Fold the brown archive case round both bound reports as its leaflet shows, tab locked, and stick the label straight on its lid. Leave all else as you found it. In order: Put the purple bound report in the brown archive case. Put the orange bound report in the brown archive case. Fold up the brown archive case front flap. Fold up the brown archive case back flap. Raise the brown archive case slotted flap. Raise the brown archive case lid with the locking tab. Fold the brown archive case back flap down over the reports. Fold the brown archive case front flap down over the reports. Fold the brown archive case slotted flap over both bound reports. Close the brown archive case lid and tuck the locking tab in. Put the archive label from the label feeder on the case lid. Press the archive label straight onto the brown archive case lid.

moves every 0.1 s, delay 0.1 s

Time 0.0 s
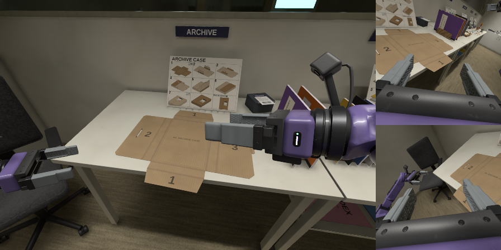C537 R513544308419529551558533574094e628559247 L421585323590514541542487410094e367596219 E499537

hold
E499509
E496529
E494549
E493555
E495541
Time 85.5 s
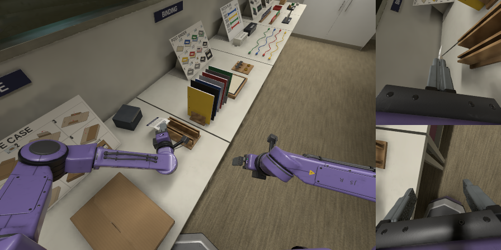C550 R556647320494591542597515483094e629575256 L474643365490519598516597483000e407592297 E498550

L516500486
L505500496
hold
hold
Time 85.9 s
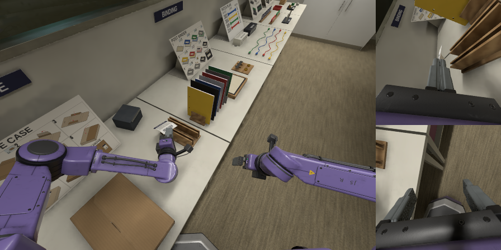C550 R556647320494591542597515483094e629575256 L478643361497519598514597482000e407592297 E498550

hold
hold
B499500503
B495500512
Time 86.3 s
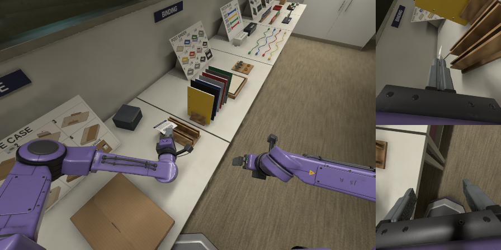C550 R556647320494591542597515483094e629575256 L478643362497519598514597482000e407592297 E498550

B488500526
R499499499 L498499499 B482499539
R498498498 L498499497500500499500 B477499550
L498499498 B473499559
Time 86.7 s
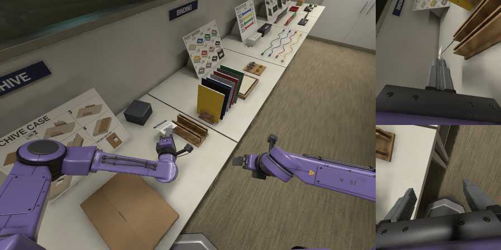C550 R556647320494591542597515483094e629575256 L478643362497519598515597482000e406592296 E498550

L499500499 B469498566
R500500500 B467498573
B466498575
B465498575
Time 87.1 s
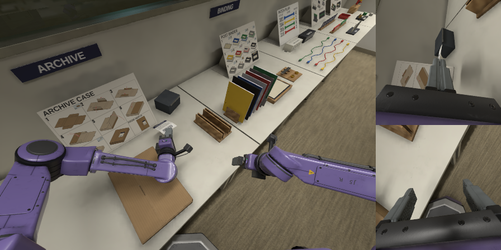C550 R556647320494591542597515483094e629575256 L477643361497519598515597482000e406592296 E498550

R500500500 B466498574
B469498570
B472498562
B476499552
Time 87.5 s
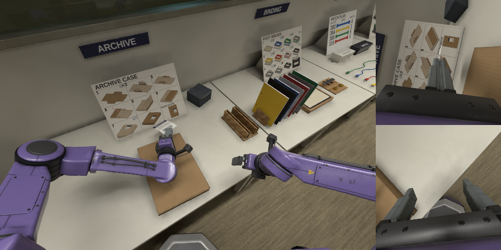C550 R556647320494591542597515483094e629575257 L477643362498519598515597482000e406592297 E498550

B481499541
R502500500 B487499529
B493499517
L502501502
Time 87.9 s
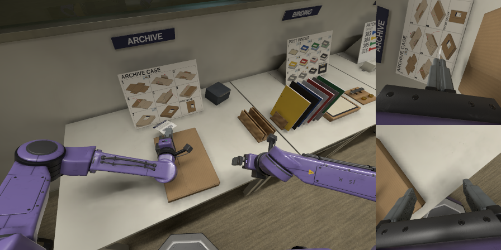C550 R556647320494591542597515483094e629575257 L477642362498519598515597482000e406592297 E498550

R501501501
hold
hold
hold
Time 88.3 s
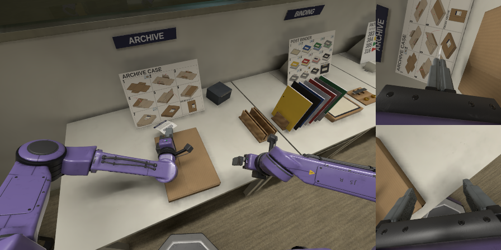C550 R556647320494591542597515483094e629575256 L478643362497519598515597482000e406592296 E498550

R492499507501492500493 L516496484500501500500 B500500500
R484499514502484500485 L533494469499503499500
R478499520503479499500 L547494457497506498500
R477499521503477499492 L549498455495510498500
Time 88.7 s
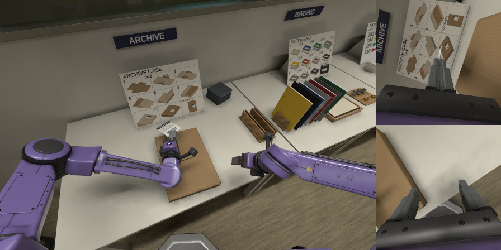C550 R552647324488590542599514497079e628574260 L486641353501520598516597480000e411592298 E498550

R477498521503477499500 L544503459494514497500e511507502
R476498521503477500492 L537509466493518496500
R476498520503477500500 L531515472492520495500
R476499520503477500492 L527520476491520494500
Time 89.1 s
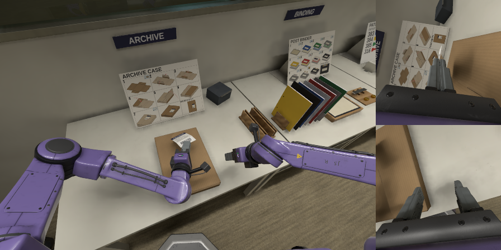C550 R544646331478589540596513525063e625573268 L500643341520527594515594470000e413594299 E498550

R477499520503477499500 L522528478490517495500
R477499520503477499492 L517534481490513495500
R477498519503476500500 L510534485492508496500
R477498519503476500493 L505529490494504497500
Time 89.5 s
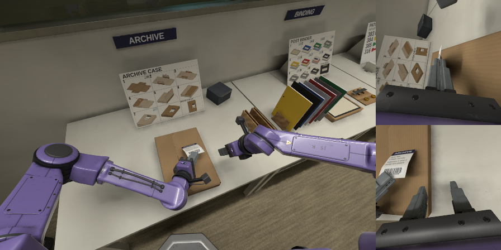C550 R536646338468588535585511551047e621571276 L507654334537535586514589457000e412598297 E498550

R478498519503477500500 L502519494496501499500
R478498520503477499492
R478498520503477499500
R477498519503477500492
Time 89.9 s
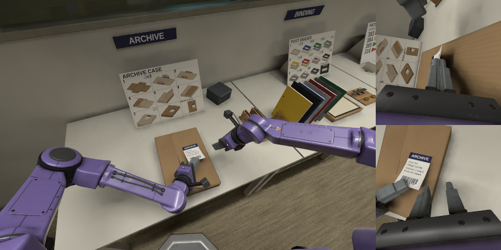C550 R528646345460587528568508573032e615570284 L507659332538538584514588454000e412600296 E498550

R477499519503477500500
R478499518503477500492
R478499518503477499500
R478499518503476499493
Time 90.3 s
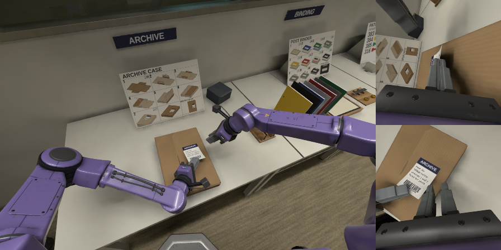C550 R520645352454587519545505589016e608571291 L507659332538538584514588454000e412600296 E498550

R478499519503476499500
R479499519503476500493
R479498519503477500500
R480499517503478500500
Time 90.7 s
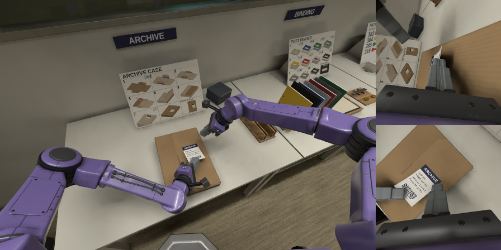C550 R513645358451587507518502598000e598573299 L507659332538538584514588454000e412600296 E498550

R485499512502485500500
R493500506502492500500
R498499502
hold
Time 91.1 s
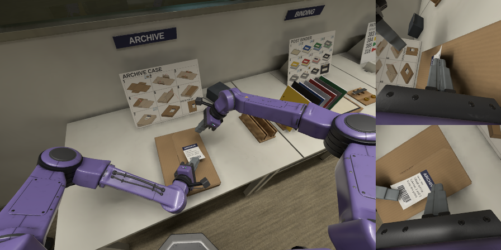C550 R509645361450587502504500600000e593574302 L508659332538538584514588454000e413600296 E498550

R501499499500500500500
R500500500
hold
hold
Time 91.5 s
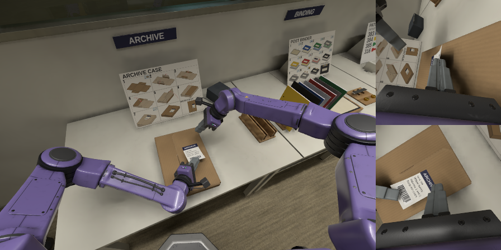C550 R509645361450587502504500600000e593574302 L508659332538538584514588454000e412600296 E498550

R494514485 L500502499498501499500
R487527471 L500504499496501498500
R482538461 L499506498494501498500
R482539462 L499507498493501498500
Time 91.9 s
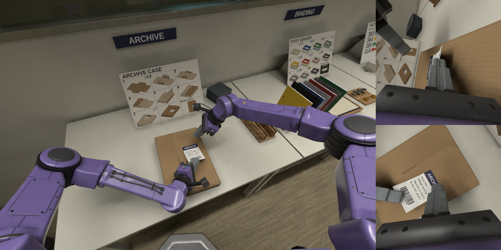C550 R506652354450587502504500600000e593577301 L507660332539541583515586451000e411600296 E498550

R487536471
R493532481
R498526491
R500521495
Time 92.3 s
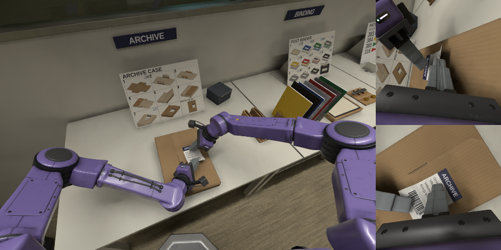C550 R502664346450587502504500600000e593581301 L507661332540544580516583447000e410600296 E498550

R501513498
L500499500500500499516
L500499500
L500499500
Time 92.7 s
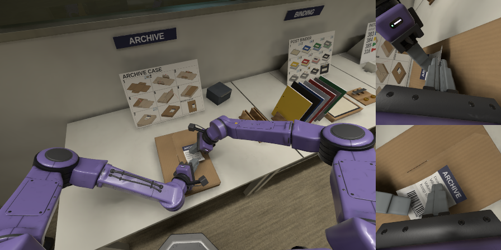C550 R502666346450586502504500600000e593583301 L507661332540544580516583447016e410600296 E498550

hold
L499499499
L495495493e493500497
L492489482e490498496
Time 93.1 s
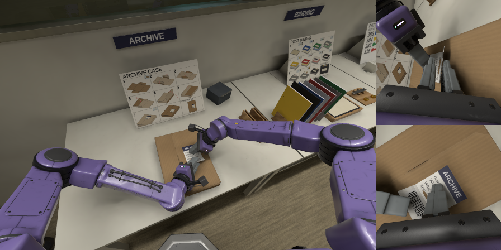C550 R502666346449586503504500600000e592583301 L507660331541543580516583447016e410600296 E498550

L494483466e492498497
L499481453499500500497e499500500
L504486449492499500500e504503501
L507494451483498499497
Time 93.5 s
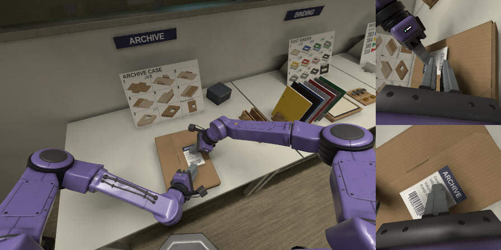C550 R502666346450586503504499600000e592583302 L506655317541545579516582445013e408599295 E498550

L508502459475497497500
L508508467471497496500
R500499501 L508511472469496496500
R499494504 L508511474469496497497
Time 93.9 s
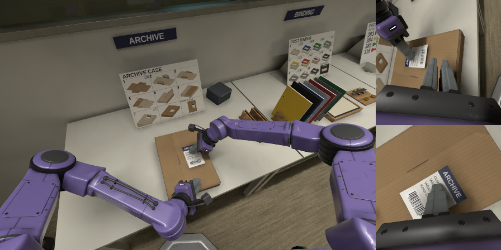C550 R502666346450586503504500600000e592583301 L508656304540567563522560423010e408601295 E498550

R496491515 L508510473469497496500
R493491525 L508510473469497496495e494512491
R492498525 L507511473469497496500
R493506519 L506515476470497496500
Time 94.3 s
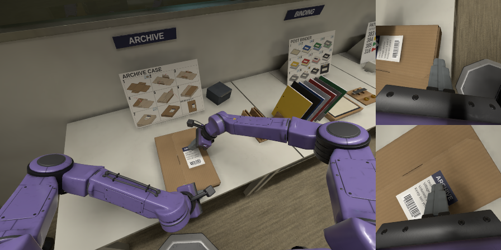C550 R500664352450587502504500600000e588583303 L511660295541584536527527408000e407604292 E498550

R496510510 L503526488476497497500
R499510504 L500537502483498498500
R500507501 L495532515
R501505499 L493519521
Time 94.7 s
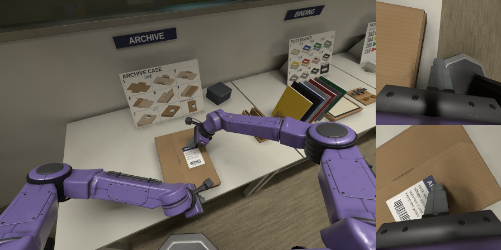C550 R499666355450586502504500600000e586585304 L511670294542589517530504405000e405609288 E498550

R503505491 L492504522
R506505482 L494497519
R509505473 L496496512
R510505469 L499497506
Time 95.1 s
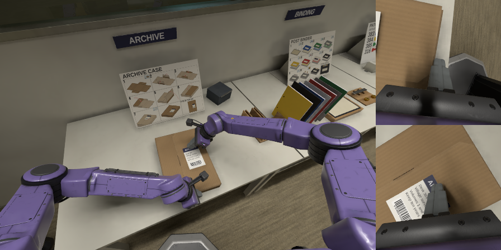C550 R501666351449586503505499600000e590584302 L509671299543589516530503405000e403607288 E498550

R511505468
R510505468
R510505469
R510504470
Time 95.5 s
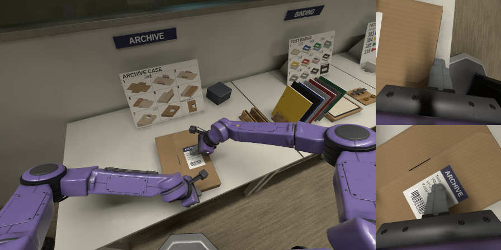C550 R504666342449586504505498600000e596582300 L509671300543589516530503405000e403607288 E498550

R510504469
R509504471
R507504477
hold
